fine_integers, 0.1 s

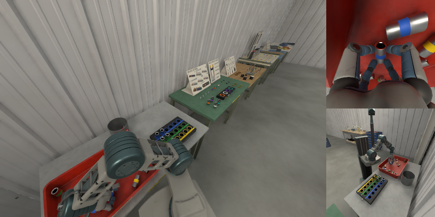R 291 324 834, 27 -20 -94, 95 18 24, 40, tips 0 -32 158, 33 0 158, 0 26 158, -27 0 158. Base. Camera 19 129 1561, 72 -31 -63, -39 -92 0
29104,32399,83353,18179,21246,327,3957,0,-3220,15808,3287,0,15793,0,2637,15777,-2749,0,15765,0,0,0

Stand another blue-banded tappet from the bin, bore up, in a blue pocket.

29111,32391,83299,18170,21246,326,2230,0,-2320,15508,2187,0,15493,0,2037,15477,-2149,0,15465,22,2,-5
